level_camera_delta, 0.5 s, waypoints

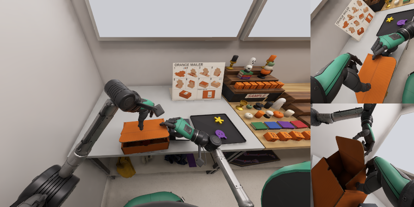R 50 453 302, -73 54 41, -49 -84 23, 24, tips 15 20 124, 15 73 126, 6 43 74, -10 40 66, -22 39 60. L -35 364 280, -4 100 -7, -45 -8 -89, 44, tips 15 -6 125, 15 -87 125, 6 -43 74, -10 -41 66, -21 -39 59. Base. Head -9 40. Camera 1381, 1 68 73, 100 -1 0

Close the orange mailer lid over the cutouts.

R499500500500500500496t501502501i500496500m499500500r499500500l501500500 L503499499498500501499t500499500i500500500m500500500r500500500l501500499 B500500500 E500500
